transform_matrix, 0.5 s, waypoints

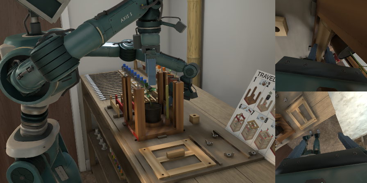R 423 -300 395, -1 0 -100, 0 -100 0, 110. L 539 174 89, -43 14 -89, -88 -28 38, 26. Base. Camera 375 -1131 638, 1 94 -33, 100 -3 -4
right matrix: 1.000 0.001 -0.006 0.423 0.001 -1.000 -0.003 -0.300 -0.006 0.003 -1.000 0.395; gripper: 0.110
left matrix: 0.197 -0.880 -0.431 0.539 -0.950 -0.280 0.138 0.174 -0.243 0.383 -0.891 0.089; gripper: 0.026
base: 0.000 0.000 0.000

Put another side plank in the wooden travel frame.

right matrix: 1.000 0.001 -0.005 0.423 0.001 -1.000 -0.003 -0.299 -0.005 0.003 -1.000 0.395
left matrix: 0.196 -0.881 -0.431 0.545 -0.950 -0.279 0.138 0.176 -0.242 0.382 -0.892 0.132
